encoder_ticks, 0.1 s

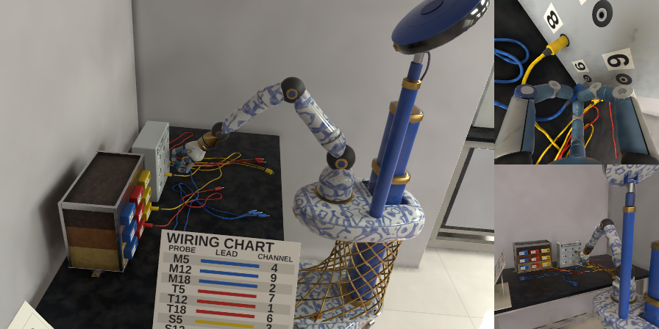R joints 17 35 2 99 0 1 57, 697 -165 54, 69 -16 -71, 16 -92 36, 9, tips 0 -15 132, 8 5 130, -10 8 132. Torso joints 469. Base. Camera 710 1411 990, -17 -85 -50, -99 15 7
2239,2451,2076,3174,2045,2058,2698,9,0,-15,132,8,5,130,-10,8,132,469,0,0,2048

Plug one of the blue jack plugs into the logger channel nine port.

2224,2465,2056,3156,2053,2062,2706,0,0,-12,130,9,5,129,-8,4,130,469,0,0,2048
